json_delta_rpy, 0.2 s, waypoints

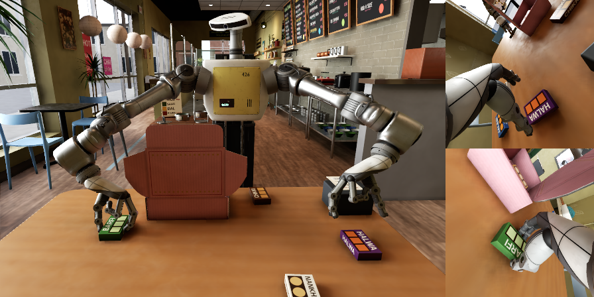R 727 -382 769, 34 1 -94, -4 100 0, 53, tips 13 15 134, 25 85 135, 7 84 135, -11 46 60. L 797 263 844, 33 -1 -94, 0 100 -1, 104, tips 9 10 133, 26 -113 135, 7 -112 136, -11 -44 71. Base. Camera 1420 -93 1193, -96 2 -28, 2 100 0

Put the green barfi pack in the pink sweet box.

{"right": {"position": {"x": 0.1, "y": -1.0, "z": -1.6}, "rotation": {"roll": -0.3, "pitch": 0.1, "yaw": 0.0}, "grip": 0.37, "thumb": {"thumb_x": 0.0, "thumb_y": 14.6, "thumb_z": -1.2}, "index": {"index_x": -0.2, "index_y": -8.0, "index_z": -0.4}, "middle": {"middle_x": -0.5, "middle_y": -9.5, "middle_z": -1.8}, "ring": {"ring_x": 0.0, "ring_y": -0.6, "ring_z": 0.7}}, "left": {"position": {"x": 12.8, "y": 9.5, "z": -4.2}, "rotation": {"roll": 0.5, "pitch": -0.2, "yaw": 0.2}, "thumb": {"thumb_x": 0.3, "thumb_y": 0.2, "thumb_z": 0.1}, "index": {"index_x": 0.1, "index_y": -0.2, "index_z": -0.1}, "middle": {"middle_x": 0.0, "middle_y": 0.3, "middle_z": 0.0}, "ring": {"ring_x": 0.0, "ring_y": 0.0, "ring_z": 0.1}}, "base": {"forward": 0.1, "left": 0.0, "turn_left": 0.0}}
